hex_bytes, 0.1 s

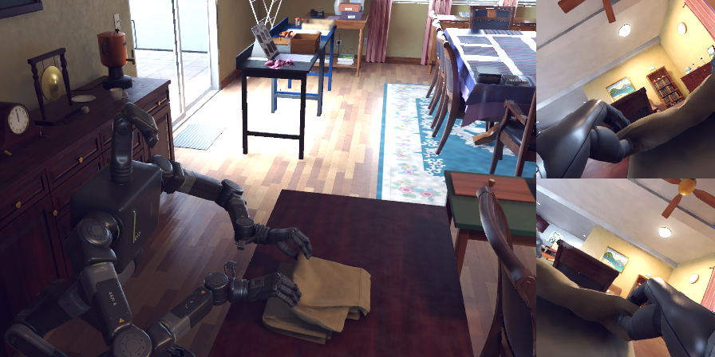R 76 940 1155, 79 61 4, 61 -78 -13, 0, tips 21 43 123, 19 61 127, 4 56 125, -12 50 122, -28 52 109. L 119 940 1353, 70 61 -36, -61 78 13, 4, tips 18 -40 124, 23 -59 126, 4 -59 126, -14 -54 123, -27 -53 109. Base. Camera 1026, 0 44 90, 100 0 0

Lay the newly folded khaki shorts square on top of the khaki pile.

8047BB7E57DB8017F8FFF8008008008008008008008008008008008008008008008038437DF82E803805FFF800800800800800800800800800800800800800800800800800800
